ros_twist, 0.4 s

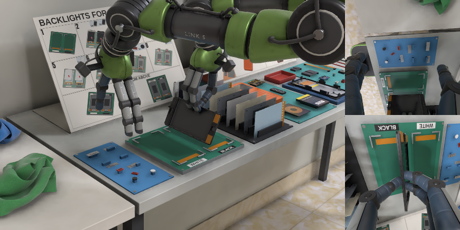R 435 73 892, 0 26 -97, 0 97 26, 0, tips 0 -8 145, 12 8 146, -12 8 146. L 431 319 933, -1 0 -100, 99 -15 -1, 126, tips 0 75 145, 12 -74 147, -12 -74 147. Base. Camera -379 924 1366, 67 -63 -39, -68 -73 3

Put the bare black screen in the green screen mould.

right_twist: {linear: {x: -0.008, y: -0.015, z: -0.014}, angular: {x: 0.00, y: -0.07, z: -0.06}}
right_gripper: {position: 0.000}
right_thumb: {thumb_x: 0.000, thumb_y: 0.000, thumb_z: 0.000}
right_index: {index_x: 0.000, index_y: 0.000, index_z: 0.000}
right_middle: {middle_x: 0.000, middle_y: 0.000, middle_z: 0.000}
left_twist: {linear: {x: 0.000, y: 0.000, z: 0.000}, angular: {x: 0.00, y: 0.00, z: 0.00}}
left_gripper: {position: 0.126}
left_thumb: {thumb_x: 0.000, thumb_y: 0.000, thumb_z: 0.000}
left_index: {index_x: 0.000, index_y: 0.000, index_z: 0.000}
left_middle: {middle_x: 0.000, middle_y: 0.000, middle_z: 0.000}
cmd_vel: {linear: {x: 0.000, y: 0.000}, angular: {z: 0.000}}
